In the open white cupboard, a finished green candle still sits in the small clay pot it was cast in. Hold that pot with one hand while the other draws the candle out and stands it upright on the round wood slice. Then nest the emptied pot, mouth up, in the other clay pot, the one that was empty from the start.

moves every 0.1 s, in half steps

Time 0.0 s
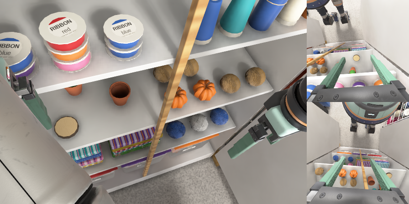C560 R558604282499600500406499466080e627558272 L455591281501600500406501466080e499560233

hold
R497504500499502501500 L501514504504502499500
R492510500497504506500 L504536510510506496500e527492499
R484518501494506511500 L509560519517508492500e545494504
R477526502491508514500 L511578526526510489500e553498510
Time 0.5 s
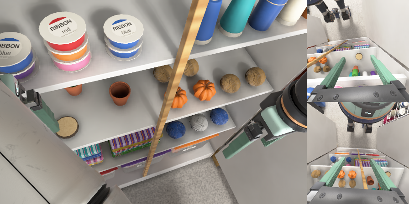C560 R556606282495600497405495468080e628559273 L456598283504600507405506470080e504559233

R467532503490514518500 L510590531534508490500e551498507
R457538504487520521500 L512596536538504491500e537496498
R446542504485526525500 L513596540540502493500e523494492
R439544505482532528500 L511594544540500496500e509496495
R432546506478538529500 L508590547537496495500e496502501
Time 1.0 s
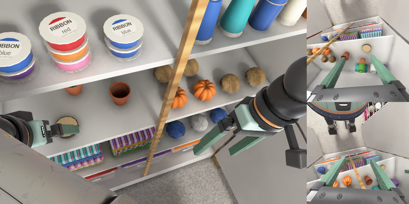C560 R541617283470595487405470495080e629564279 L460626295513589544405524479080e512558233

R426550506475544532500 L507584548534496495500e491514517
R428550508471546533500 L501574548530496497500e484520524
R435546509468546533500 L496560545524498499500e482526531
R440544512468544533500 L492552544521500502500e481530532
R444542514468544533500 L489548544520502503500e485538536
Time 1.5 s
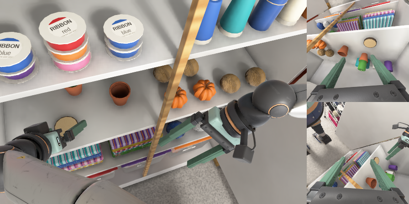C560 R525629285441579481422451539080e630572286 L459642306513577563406530483080e508564239

R447542514465544533500 L487544542517502506500e488540536
R450542517464542534500 L486540543515504510500e495544538
R454544521464540534500 L483538543514504512500e493544537
R454546524462540533500 L483538543512504513500e489540529
R454546527464542534500 L482534545512504516500e488536522
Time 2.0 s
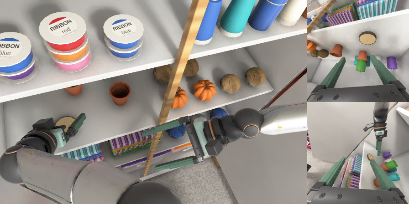C560 R510642291413548489466455583080e629585295 L455655319508568573403522491080e505576249

R457550530465542533500 L480532543511504517500e499546528
R456554535465542533500 L482530545509504519500e505550531
R455556540467544532500 L484528548509504519500
R453562544469548532500 L486526549511502517500
R450566547472550529500 L486524549509500516500
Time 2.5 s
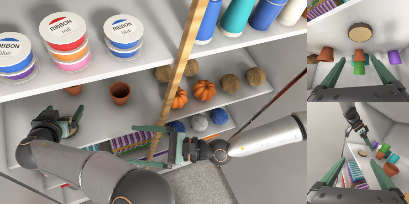C560 R498658302404521518514481597080e620611302 L450662332500561579400506496080e504587256

R453564547475550523500 L492518546508500512500
R458560545480546519500 L496512542508500509500e507540516
R466548537487538512500 L498508532507500507500e511536514
R477536528490528507500 L502506526506500503500e504522507
R485518517496518504500 L501502513e500510503
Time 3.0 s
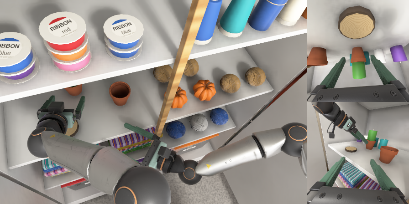C560 R489671312413514548548500588080e604632299 L449665341497556583400500496080e504596259

R493508504499508501500
hold
L500498500
hold
L500502514
L500506533
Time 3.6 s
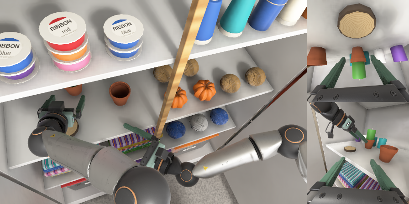C560 R489671313414514550550500587080e603633298 L449665342497556583400500496080e504597259

L498510551500498500500
L497512564e487556510
L497512566501498501500e484566509
L501514562e474564505
L498510551e470554498
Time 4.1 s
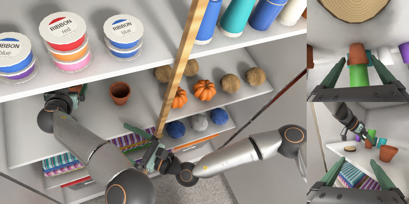C560 R489672313414514549550500587080e603633298 L449668357496556582400500495080e499611261

L497508538500500500500
L498504527
hold
hold
L500500500501500501460
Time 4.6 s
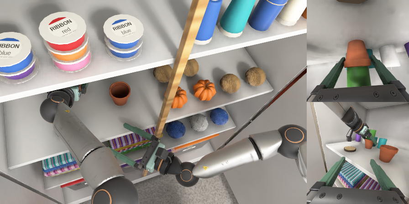C560 R489671313414514549550500587080e603633298 L449670364496557582400500495080e493618260

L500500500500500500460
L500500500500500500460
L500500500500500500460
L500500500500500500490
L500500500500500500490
